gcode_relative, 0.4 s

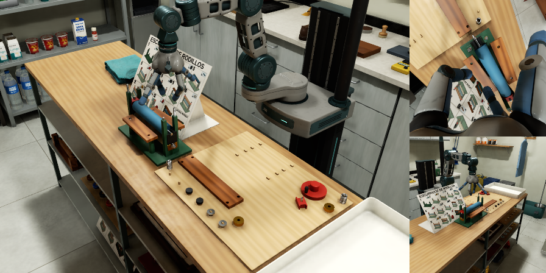R 587 -86 214, 4 -1 -100, 24 -97 2, 39, tips 0 -29 157, 124 0 138, 0 29 157, -124 0 138. Base. Camera 1209 986 875, -48 -67 -56, -81 59 0

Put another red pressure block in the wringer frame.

G91 G1 X-28.2 Y106.3 Z-22.3 A0.0 B1.6 C9.4 S39.9
